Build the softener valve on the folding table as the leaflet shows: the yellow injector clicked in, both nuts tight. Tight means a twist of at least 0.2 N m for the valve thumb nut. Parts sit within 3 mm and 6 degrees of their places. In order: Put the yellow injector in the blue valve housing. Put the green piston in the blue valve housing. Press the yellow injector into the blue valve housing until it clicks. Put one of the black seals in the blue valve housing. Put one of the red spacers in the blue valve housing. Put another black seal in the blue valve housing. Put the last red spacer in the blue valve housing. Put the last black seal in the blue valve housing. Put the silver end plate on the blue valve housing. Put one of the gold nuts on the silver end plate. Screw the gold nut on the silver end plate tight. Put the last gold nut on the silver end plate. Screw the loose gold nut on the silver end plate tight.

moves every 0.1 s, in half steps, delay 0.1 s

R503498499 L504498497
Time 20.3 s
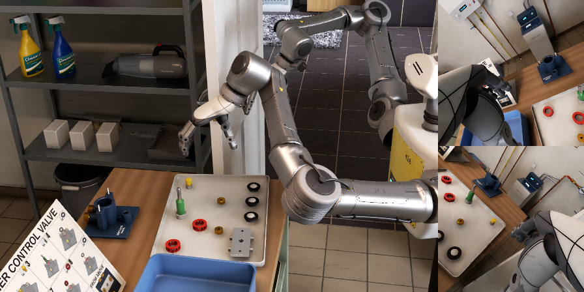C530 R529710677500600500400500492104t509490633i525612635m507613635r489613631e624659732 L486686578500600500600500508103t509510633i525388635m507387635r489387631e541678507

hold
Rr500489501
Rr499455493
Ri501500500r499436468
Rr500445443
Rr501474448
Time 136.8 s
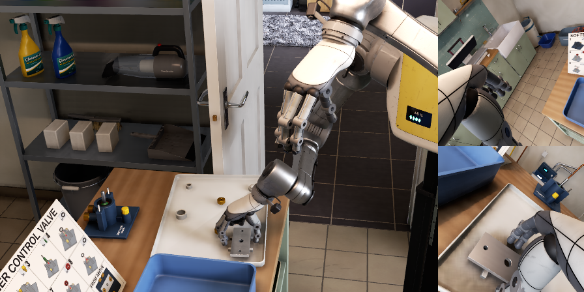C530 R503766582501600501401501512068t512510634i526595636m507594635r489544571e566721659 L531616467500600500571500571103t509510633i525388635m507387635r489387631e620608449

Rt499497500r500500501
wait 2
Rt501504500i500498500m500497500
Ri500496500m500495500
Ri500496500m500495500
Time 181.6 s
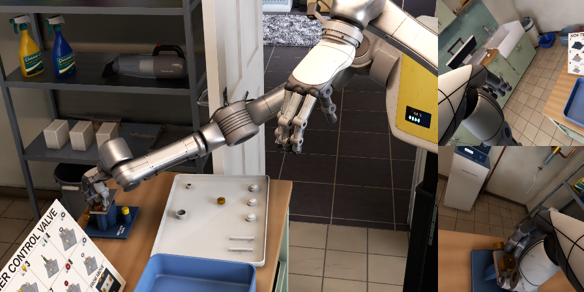C530 R400747606500600500428500569034t514525634i526575635m507576636r490543570e506687610 L531616467500600500571500571103t509510633i525388635m507387635r489387631e620608449

R504492500500478500500r500500501
R504494500498440499500
R508496502500432500500
R507494504499458502500
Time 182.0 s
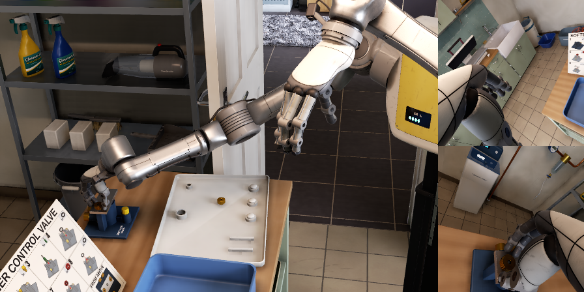C530 R400746606500600500417500555033t514526634i525575635m507576636r489543571e507690617 L531616466500600500571500571103t509510633i525388635m507387635r489387631e620608449

hold
hold
hold
R503496499
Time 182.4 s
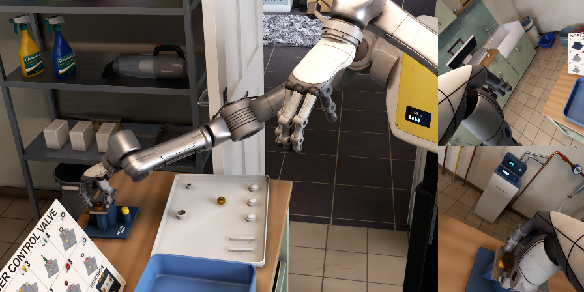C530 R400746606500600500408500539033t514526634i525575635m507576636r489543571e509692624 L532616467500600500571500571103t509510633i525388635m507387635r489387631e620608449

hold
hold
R505494503
hold
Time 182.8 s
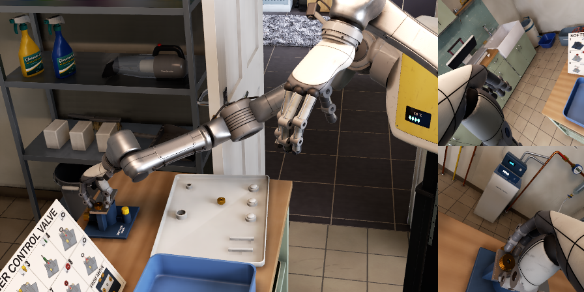C530 R400746606500600500408500539033t514526634i525575635m507576636r489543571e509692624 L531616467500600500571500571103t509510633i525388635m507387635r489387631e620608449

hold
hold
R503498499t500502500m500497500
R504498497t501505500i500497501m500494500
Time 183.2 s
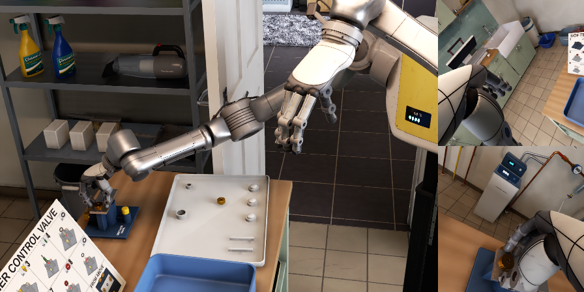C530 R400746606500600500408500539033t514526634i525575635m507576636r489543571e509692624 L531616467500600500571500571103t509510633i525388635m507387635r489387631e620608449

hold
Rt501505500i500496500m500494499
Rt501504500i500494499m500494499
Rt501504500i500494500m500494500
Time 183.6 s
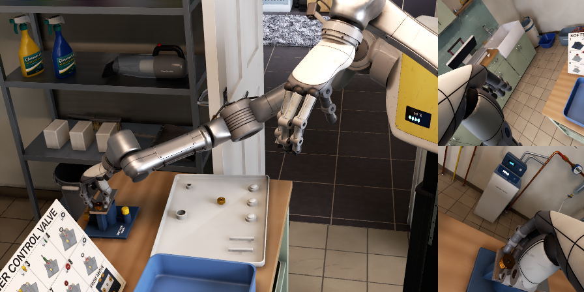C530 R400746606500600500408500539024t515531634i525572636m507570636r489543571e509692624 L531616467500600500571500571103t509510633i525388635m507387635r489387631e620608449

Rt500499500i500495500m500500499
R505496498500502500500t500501499i500501500m500499499
R505500498500514500500t502518495i499494497m499491496r500500498
R505502498500530500500t504532488i498486494m499484493r500500497
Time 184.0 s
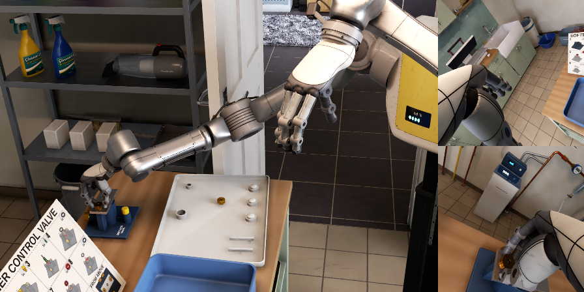C530 R400746606500600500408500540022t515531634i526568636m507569635r489543571e509692623 L531616467500600500571500571103t509510633i525388635m507387635r489387631e620608449

R505500498500538500500t505538483i497481493m499481491r500500497
R503498499500538500500t505540480i497481493m499480490r500500497
R503498499500534500500t505539481r500500497
R504498500500528500500t505539481r500500497
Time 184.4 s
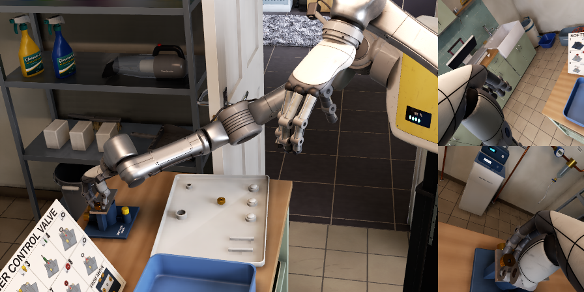C530 R400746606500600500419500559016t516534634i526566634m507567635r489543568e507690616 L532616467500600500571500571103t509510633i525388635m507387635r489387631e620608449

R504498500500518500500t505539481r500500497
Rt505539480m500479490r500501497
Rt504539480r500501497
Rt504539481r500501497
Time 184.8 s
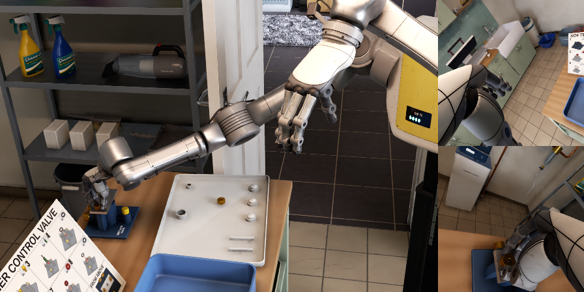C530 R400746606500600500428500569016t516534634i527566635m506567635r489544564e506688610 L532616467500600500571500571103t509510633i525388635m507387635r489387631e620608449

Rt503531487i496487495m497484492
Rt501511497i499496499m498494498r500500501
Rt500501500i500501500m499500500
Rt500499500m500501500
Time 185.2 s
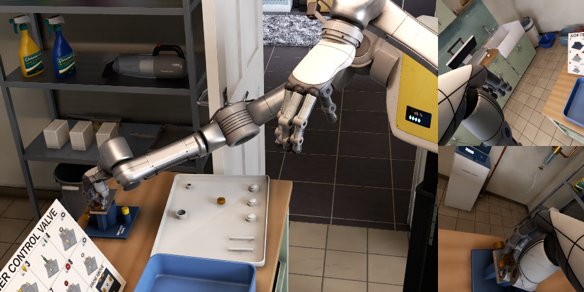C530 R400746606500600500428500569017t516534634i527566635m508567635r489545562e506688610 L531616467500600500571500571103t509510633i525388635m507387635r489387631e620608449

Ri500501500
Ri500501500m500501500
Rt500498500i500503500m500502500
R504496500t499494499i500508500m500506499r500499503
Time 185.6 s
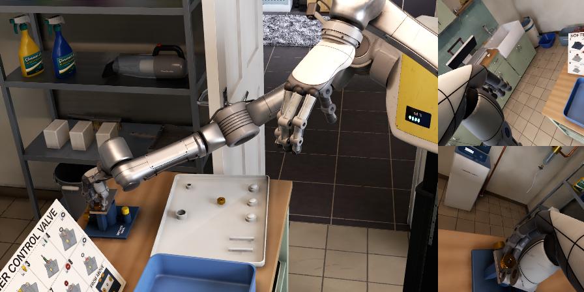C530 R400746605500600500428500570021t515531634i528568635m509570636r489544563e506688610 L531616467500600500571500571103t509510633i525388635m507387635r489387631e620608449

Rt499493499i499508500m499508499r500499505
Rt499496500i499505501m498505500r500499506
Ri499501501m499501501r500500505
hold
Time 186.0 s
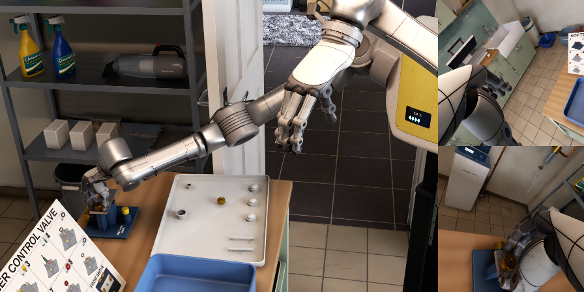C530 R400747605500600500428500570035t514525634i527576635m507577635r489543569e506687610 L531616467500600500571500571103t509510633i525388635m507387635r489387631e620608449

Ri499499500m500499500
Ri499500500r500500501
Rt500501500
hold
hold
R507496499
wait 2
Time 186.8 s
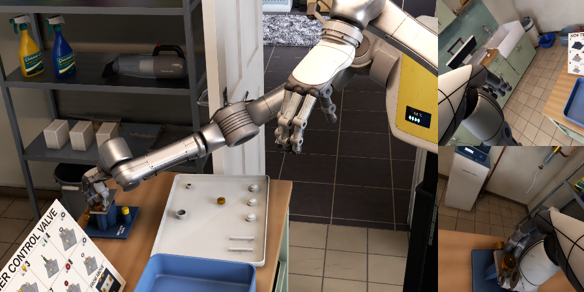C530 R400746605500600500428500570033t515526634i525575636m507576635r489543571e506688610 L531616467500600500571500571103t509510633i525388635m507387635r489387631e620608449

R506496501
hold
hold
R504494500500486500500
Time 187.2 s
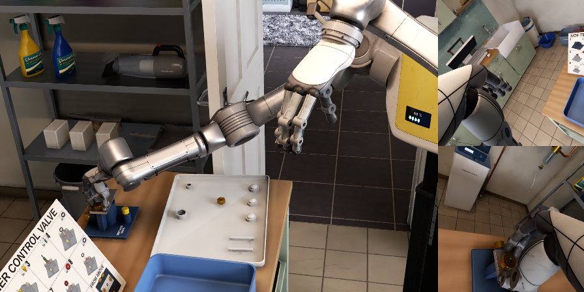C530 R400747605500600500428500570033t515526634i525575636m507576635r489543571e506688610 L531616467500600500571500571103t509510633i525388635m507387635r489387631e620608449

R504492500500470500500
R506494501500452500500
R506496501500440500500e517514566
R505496503500434500500
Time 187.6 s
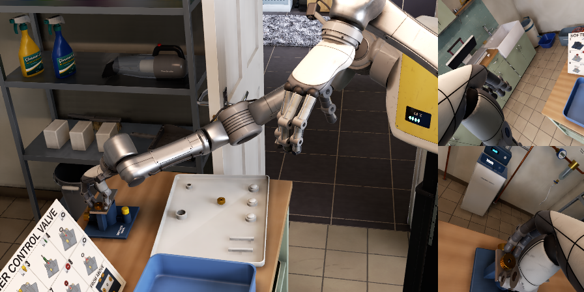C530 R401746605500600500414500550033t515526634i525575636m507576635r489543571e508691617 L531616467500600500571500571103t509510633i525388635m507387635r489387631e620608449

R504496502499436502500
R503496499497458501500
R504496500
hold
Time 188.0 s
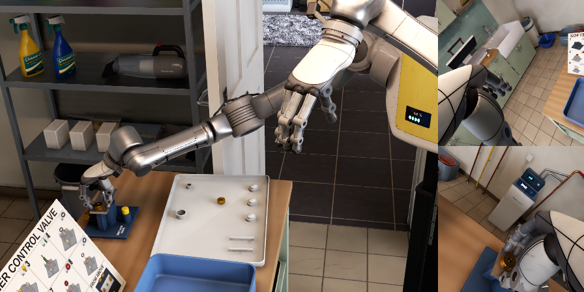C530 R401746605500600500401500517033t515526634i525575636m507576635r489543571e511692630 L531616467500600500571500571103t509510633i525388635m507387635r489387631e620608449

hold
hold
hold
hold
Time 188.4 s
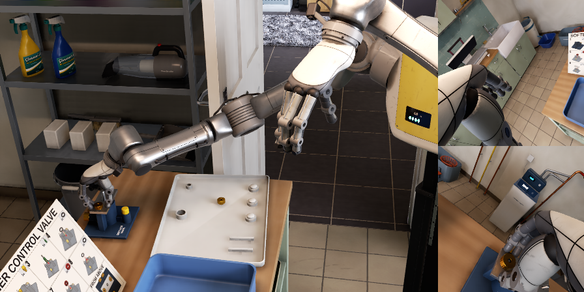C530 R401746606500600500401500517033t515526634i525575636m507576635r489543571e511692630 L531616467500600500571500571103t509510633i525388635m507387635r489387631e620608449

R503498499
hold
hold
hold
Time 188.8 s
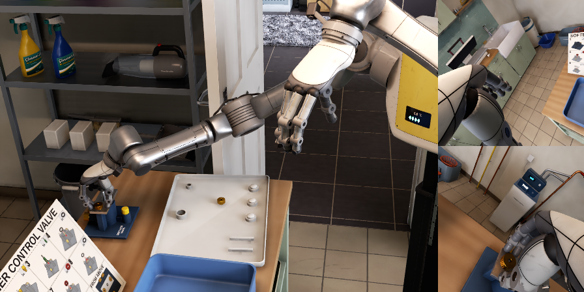C530 R401746605500600500401500517033t515526634i525575636m507576635r489543571e511692630 L531616467500600500571500571103t509510633i525388635m507387635r489387631e620608449

hold
R504496502t500503500i500496500m500497500
Rt501504500i500494500m500495500
Ri500494500
Rt501503500i500494499m500495500
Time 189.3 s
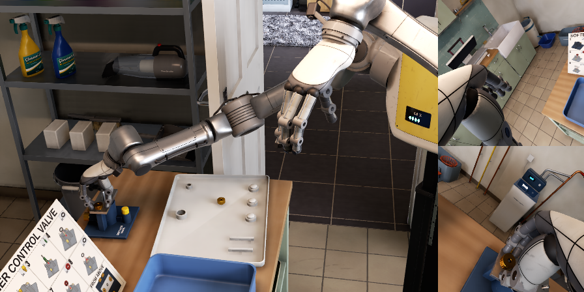C530 R400746606500600500401500517026t515529634i525571636m507572635r489543571e511692630 L531616467500600500571500571103t509510633i525388635m507387635r489387631e620608449

Rt500503500i500494499m500495500
Rt500503500i500499499m500495500
Rt500503500m499500500
Rt500506498i499496499m500496498
Rt502521493i498487497m499489495r500500497
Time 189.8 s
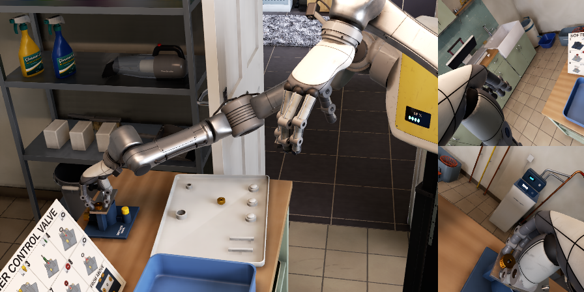C530 R400746606500600500401500517021t515532634i526569635m507568636r489543571e511692630 L531616467500600500571500571103t509510633i525388635m507387635r489387631e620608449

Rt503529489i497483495m499484493
Rt502527489r500500497
Rt503529488i497483494m500484493r500500497
R504498500500508500500t503533486i497481493m500483492r500500497
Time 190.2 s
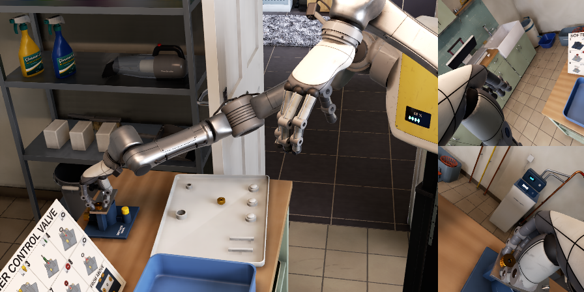C530 R400746606500600500401500516017t516534633i525567635m506567635r489543568e511692630 L531616467500600500571500571103t509510633i525388635m507387635r489387631e620608449

R504500500500522500500t504537483i497479492m500481491r500500497
R504500500500540500500t504539481i497479491m499480490r500500497
R504500500500558500500t504539481r500501497
R505500498500566500500t504539481r500501497
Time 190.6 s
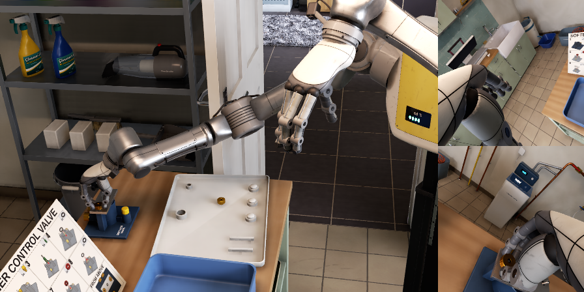C530 R400746606500600499405500530017t516534634i527566635m508567635r489544565e510692626 L532616467500600500571500571103t509510633i525388635m507387635r489387631e620608449

R504500500503566499500t504539481i495482492
R506500501503552499500t504538481i495483493m496477489r500501498
R508498502503528499500t504539481
Rt504538481r500501499
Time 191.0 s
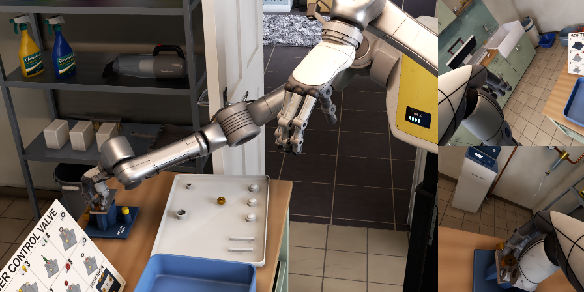C530 R400746605500600499425500566015t516535633i526564634m508569635r489545562e506689611 L531616466500600500571500571103t509510633i525388635m507387635r489387631e620608449

Rt504535483i497485494m503476488r499502499
Rt503535483
Rt501519493i499493497m503487495r500501500
Rt500501500i500501500m499500500r501499501
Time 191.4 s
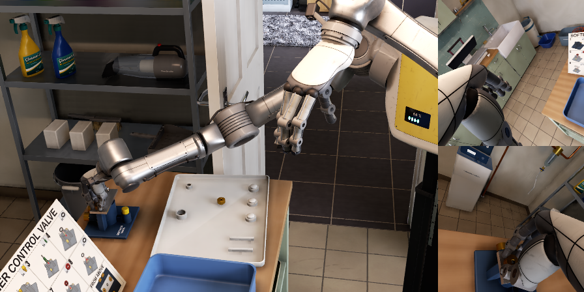C530 R400747604500600500427500569012t516537633i525561634m502569635r489547560e506688610 L531616467500600500571500571103t509510633i525388635m507387635r489387631e620608449

Rt500499500m499500500
R507496508500502500500i499501500m499500500
Rt500500499m499500499
R508496506i499500499m499501499
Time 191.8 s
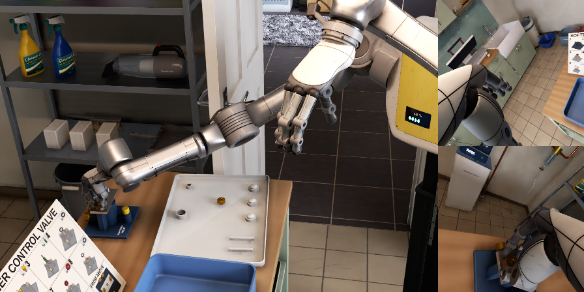C530 R400746605500600500428500569017t516534633i526564634m501570636r490546561e506688610 L531616467500600500571500571103t509510633i525388635m507387635r489387631e620608449

Rt500497500i500504500m499505500r500499500
Rt499494500i500509500m502507500r500498505
Rt499492501i499511501m504505501r500498507
Rt499496501i500507501m504500500r500498507
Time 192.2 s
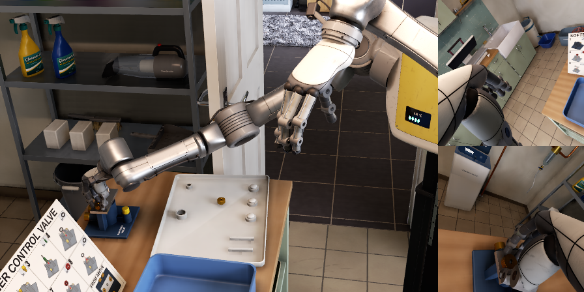C530 R400746606500600500428500569025t515530633i526569634m501574635r490545562e506688610 L531616467500600500571500571103t509510633i525388635m507387635r489387631e620608449

R506496501t499496501i500505501m504502500r500500505
R505496503t499496500i500504500m503504499r500500503
R507496504m502505500r500500502
Ri500502500
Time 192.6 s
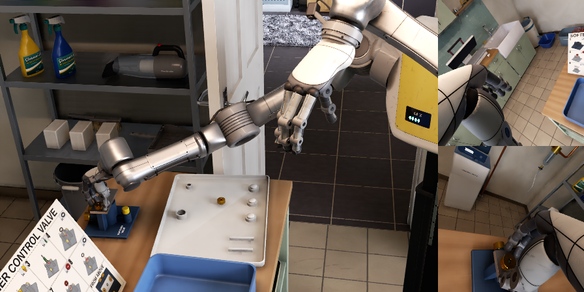C530 R400746606500600500428500569037t514524634i525578635m506577635r490543570e506688611 L531616467500600500571500571103t509510633i525388635m507387635r489387631e620608449

Rt500499500
R504494500
R504484500
R504470500
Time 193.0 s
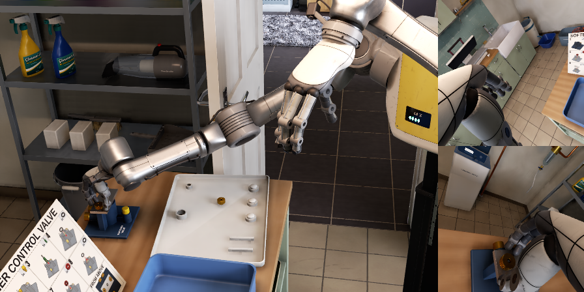C530 R401746606500600500428500569042t514521634i525580635m507580635r490543571e506689611 L531616467500600500571500571103t509510633i525388635m507387635r489387631e620608449

R516454503
R531442509500498500500
R560450518e527530571
R589464528501498498500
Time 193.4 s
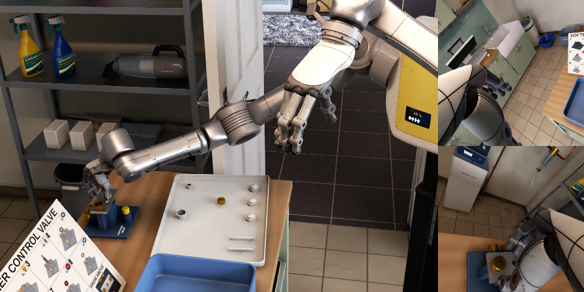C530 R403739607499600500428499569042t514521634i525580635m507580635r490543571e508690617 L531616467500600500571500571103t509510633i525388635m507387635r489387631e620608449

R608482535499498497500
R614492536499496497500
R615498534
R615500534e568540569
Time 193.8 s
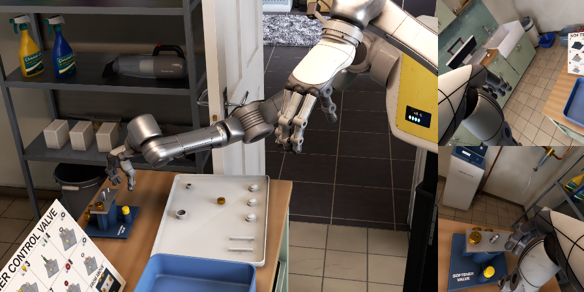C530 R422734613499600500426499568042t514521634i525580635m507580635r490543571e520701636 L532616467500600500571500571103t509510633i525388635m507387635r489387631e620608449

R615500534500498496500
R614502536
R614502536501498498500
R614504536501498498500e580524555
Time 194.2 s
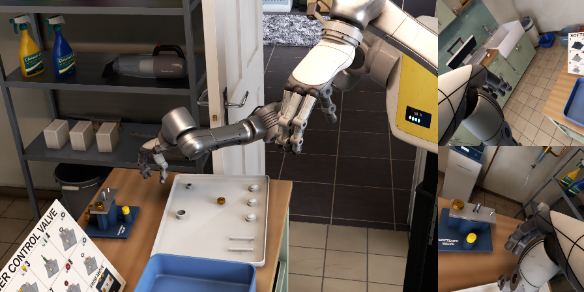C530 R445734620499600500425499566042t514521634i525580635m507580635r490543571e535709651 L531616467500600500571500571103t509510633i525388635m507387635r489387631e620608449

R613510533e581518553
R610516534500498496500
R610526534500496496500
R608534533
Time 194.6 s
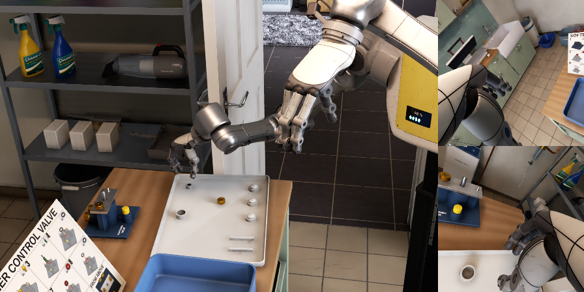C530 R467735627499600500424499565042t514521634i525580635m507580635r490543571e553714663 L532616467500600500571500571103t509510633i525388635m507387635r489387631e620608449

R597548530501498498500
R583564525e592506530
R560568518501498498500
R537564511
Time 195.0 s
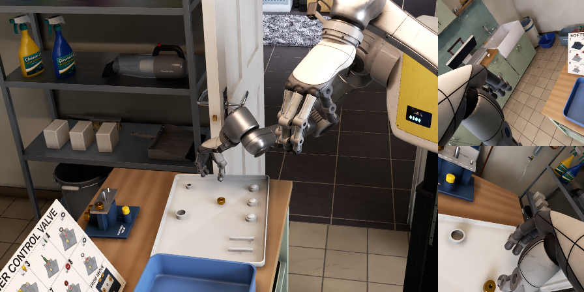C530 R486745634500600500423500564042t514521634i525580635m507580635r490543571e574716670 L532616467500600500571500571103t509510633i525388635m507387635r489387631e620608449

R518548504
R508530502
R504514500
hold
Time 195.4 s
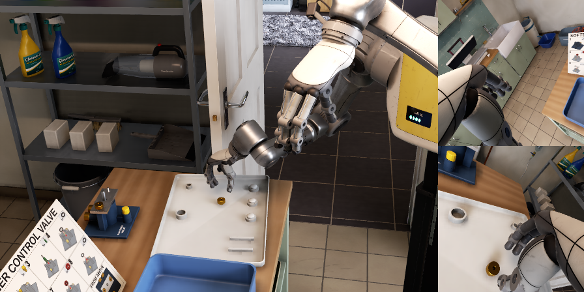C530 R491756635501600501423500563042t514521634i525580635m507580635r490543571e581717671 L531616467500600500571500571103t509510633i525388635m507387635r489387631e620608449

hold
hold
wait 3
R501498498
hold
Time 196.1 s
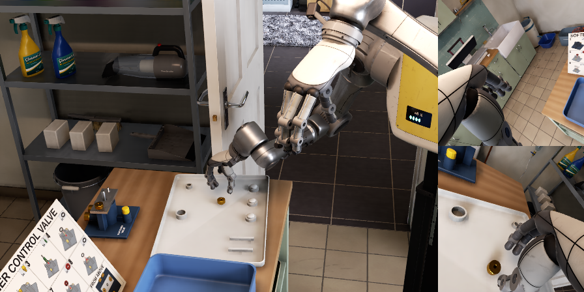C530 R491756635501600501423500563042t514521634i525580635m507580635r490543571e582717671 L531616467500600500571500571103t509510633i525388635m507387635r489387631e620608449

hold
R502506501499498502500
R500516500
R501528498
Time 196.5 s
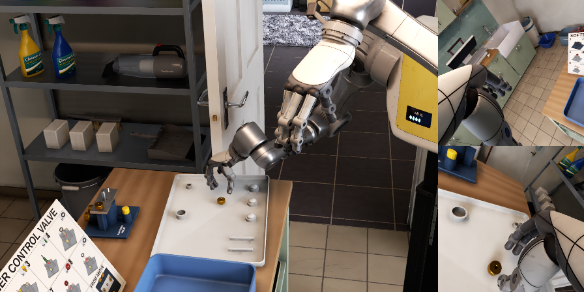C530 R490757635500600500422500563042t514521634i525580635m507580635r490543571e582718671 L531616467500600500571500571103t509510633i525388635m507387635r489387631e620608449

R501534498
R501534498e501504494
R503528499e500502496
R503520499
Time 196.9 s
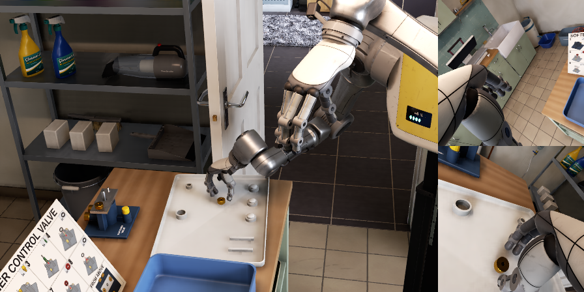C530 R490764635500600500422500563042t514521634i525580635m507580635r490543571e583719670 L531616467500600500571500571103t509510633i525388635m507387635r489387631e620608449

R502512501
hold
hold
hold
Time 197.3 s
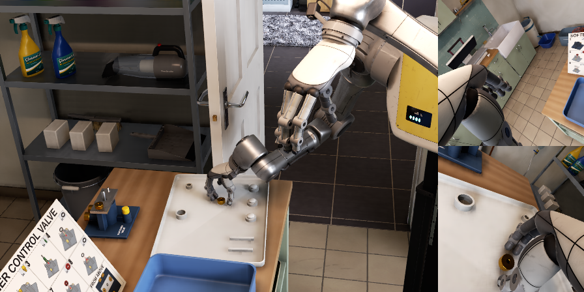C530 R490767635500600500422500563042t514521634i525580635m507580635r490543571e584719669 L531616467500600500571500571103t509510633i525388635m507387635r489387631e620608449

Rt500503500i500496500m500496500
R504498502t501505500i500495500m500495500
Ri500495500m500495500
Rt501504500i500495500m500495500
Rt500503500i500495500m500495500
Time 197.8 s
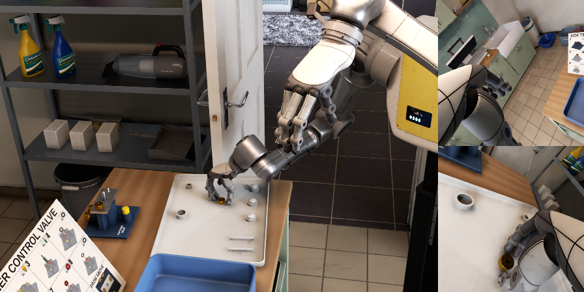C530 R490767635500600500422500563033t515526634i525575635m507575635r490543571e584719669 L531616467500600500571500571103t509510633i525388635m507387635r489387631e620608449

Rt500503500i500495500m500495500
Rt500503500i500495500m500495500
Rt501503500i500495500m500495500
Rt501504500i500495500m500495500
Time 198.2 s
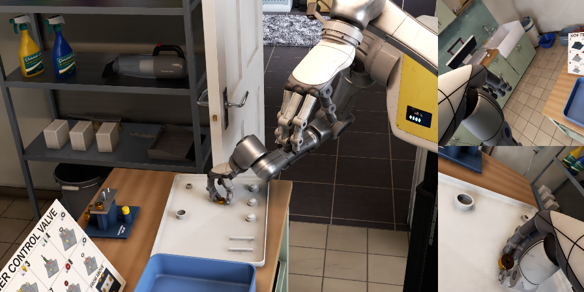C530 R490767635500600500422500563024t515529634i525569636m507569635r490543571e584719669 L531616467500600500571500571103t509510633i525388635m507387635r489387631e620608449

Ri500499500m500495500
Rt500499500m500495500
Rt500501500i500497499m500499500
Rt501507498i499494498m500498498
